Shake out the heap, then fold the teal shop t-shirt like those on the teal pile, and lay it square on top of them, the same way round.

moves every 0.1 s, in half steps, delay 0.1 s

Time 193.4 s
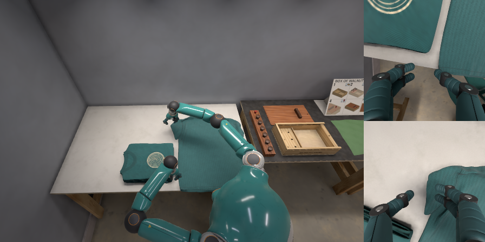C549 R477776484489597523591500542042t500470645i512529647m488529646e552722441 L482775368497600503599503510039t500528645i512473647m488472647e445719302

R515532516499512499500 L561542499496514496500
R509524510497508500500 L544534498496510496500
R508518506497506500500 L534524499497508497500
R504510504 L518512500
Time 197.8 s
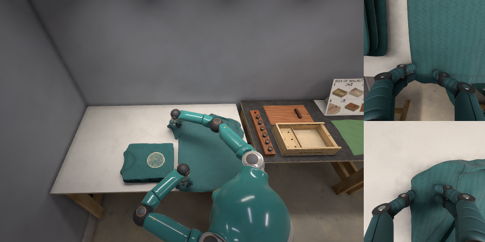C549 R483796490496596529594494534034t500474646i512525647m488525646e551731440 L496795367500600501600500501030t500524645i512477646m488477647e449732309

Ri500495500 L501506501t500495500i500505500
R501508501t500506500i500494500m500495500 L503506500t500495500i500505500m500505500
R501508501t500506500i500495500m500495500 L503506500t500495500i500505500m500505500
R501508501t500506500i500494500m500495500 L503506500t500495500i500505500m500505500
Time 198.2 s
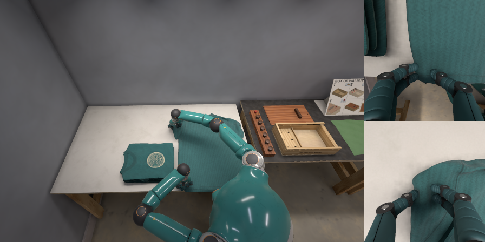C549 R483796490496596529594494534021t500482646i512518647m488522646e552731440 L497795367500600501600500501019t500518645i512482646m488483646e449732309

R501508501t500506500i500494500m500495500 L503506500t500495500i500505500m500505500
R501508501t500506500i500494500 L503506500t500495500i500504500m500505500
R501508501t500506500i500494500m500496501 Lt500495500i500504500m500505500
R501508501t500506500i500494500m500496501 L503506500t500495500i500504500m500505500
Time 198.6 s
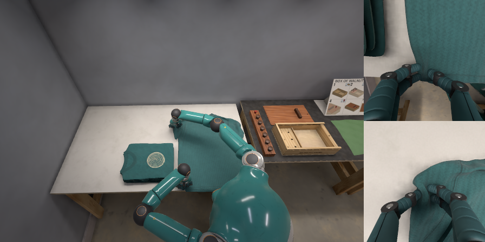C549 R484796490496596528594494534011t500488646i512512647m488518646e552731441 L497795367500600501600500501009t500513645i512486646m488488646e449732309

R503508500t500507499i500494499m500496500 Lt500495500i500504500m500505500
Rt500507499i500493499m500495500 L501506499t500495500i500504500m500505500
R501508501t500507499i500493499m500495500 Lt500495500i500505500m500505500
Rt500507499i500493499m500500501 L500508500t500500499i500505500m500505500
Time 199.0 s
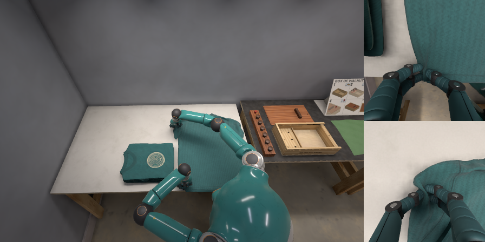C549 R485796490496596528594494534003t500492647i512509648m488515647e553731441 L498795367500600501600500501002t500510646i512489647m488492647e449732309

Rt500502499i500492499m500501500 L500508500i500506500m500506500
Rt500515492i500487494m500490496 Lt500500499i500506499m500502499
Rt500527484i500478488m500480492 Li500506499
Rt500535476i500471483m500473488 Lt500499499i500506499
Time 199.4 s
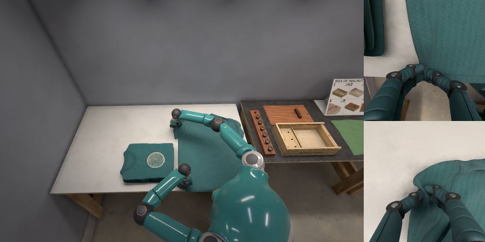C549 R484796490496596528594494534000t500493646i512508648m488513645e553731441 L498795367500600501600500501002t500512646i512493647m488494647e449732310

Ri500471483 Lt500492496i500506497m500507497
Lt500480490i500515492m500517492
Rm500476489 Lt500470482i500522487m500525487
Lt500468480i500524486m500525485
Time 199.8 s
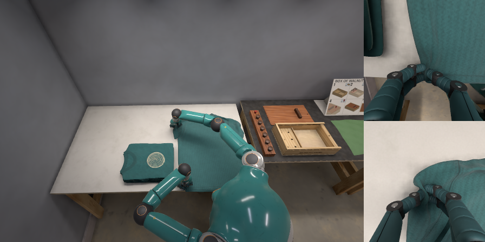C549 R484796490496596528594494534000t500494646i512508648m488512645e553731441 L498795367500600501600500501000t500511645i512495646m488496646e449732310

hold
Li500522487m500524486
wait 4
R503496500497502500500 L500500500
R508486500 L501494499
R514472501497504503500 L504486499i500521488
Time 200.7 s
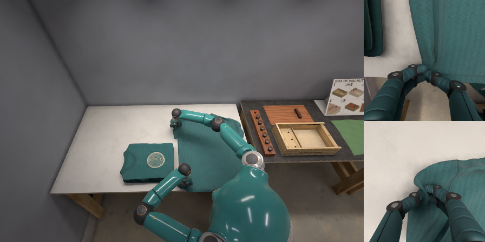C549 R485795490496596527594494533000t500494646i512508648m488512645e554730442 L498795367500600500600500501000t500509644i512498644m488497646e449732310

R518460500497504506500 L508478500t500471481
R527454500494504505500 L513476499
R531456502494504505500 L516478499
R535460500493506504500 L517480501
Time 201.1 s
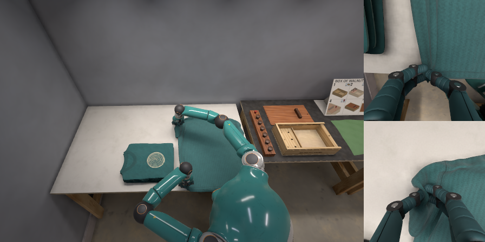C549 R490786490493597525595499530000t500494646i512508648m488511645e562726445 L501790367500600500600500501000t500509644i512499644m488497646e450729311

R543466499493508501500 L520482501
R547472501493508501500 L523484498
R550476501494508500500 L524488500
R551480503494508500500 L524490500
